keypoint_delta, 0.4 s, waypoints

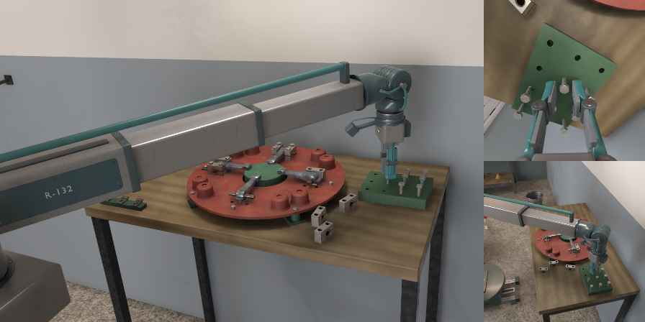R 313 584 1174, 0 100 0, -6 0 100, 23. Camera 1468, -4 41 91, 100 9 0

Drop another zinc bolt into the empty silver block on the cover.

R500501500498499523501499477
